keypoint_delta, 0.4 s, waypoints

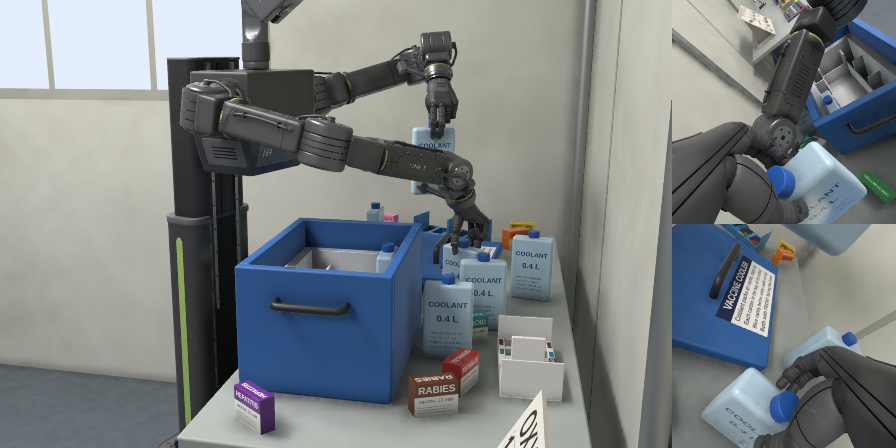R 283 434 1603, -10 99 -8, 71 13 69, 47, tips 13 9 105, 20 68 105, 5 68 105, -8 34 55, -17 33 50. L 219 182 1672, -1 99 11, -6 -12 99, 29, tips 13 -18 104, 19 -60 105, 5 -59 105, -9 -36 47, -18 -35 43. Base. Camera 580, 0 23 97, 100 0 0

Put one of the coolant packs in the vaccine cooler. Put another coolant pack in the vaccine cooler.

R499504499512502511491498491t500508499i500493500m500493500r500500499l500500499 L500499500500501485498498515t502474491i499514496m500513495r500500500l500500500 B500500500
